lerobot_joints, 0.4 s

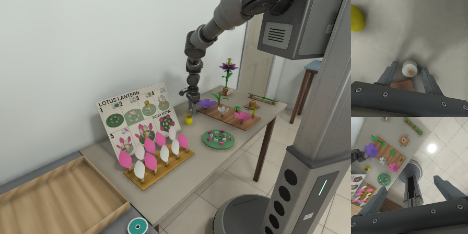R joints 138 27 -94 134 -71 43 -147, 342 -157 613, 0 0 -100, -20 -98 0, 110. L joints 59 12 -110 38 -51 0 32, 558 245 20, 0 0 -100, 100 0 0, 56. Torso joints 928. Base. Camera -531 703 623, 83 -26 -49, -30 -95 0
{"right_j1.pos": 138.1, "right_j2.pos": 27.5, "right_j3.pos": -93.8, "right_j4.pos": 133.6, "right_j5.pos": -71.2, "right_j6.pos": 43.1, "right_j7.pos": -146.5, "right_grip.pos": 100, "left_j1.pos": 59.4, "left_j2.pos": 12.3, "left_j3.pos": -109.9, "left_j4.pos": 38.1, "left_j5.pos": -50.5, "left_j6.pos": 0.4, "left_j7.pos": 31.6, "left_grip.pos": 51, "t1.pos": 927.9, "forward.pos": 0.0, "left.pos": 0.0, "turn_left.pos": 0.0}

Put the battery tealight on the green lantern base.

{"right_j1.pos": 138.1, "right_j2.pos": 27.5, "right_j3.pos": -93.8, "right_j4.pos": 133.6, "right_j5.pos": -71.2, "right_j6.pos": 43.1, "right_j7.pos": -146.5, "right_grip.pos": 100, "left_j1.pos": 59.4, "left_j2.pos": 12.2, "left_j3.pos": -109.9, "left_j4.pos": 38.1, "left_j5.pos": -50.5, "left_j6.pos": 0.3, "left_j7.pos": 31.6, "left_grip.pos": 26, "t1.pos": 927.9, "forward.pos": -0.1, "left.pos": 0.0, "turn_left.pos": 0.0}
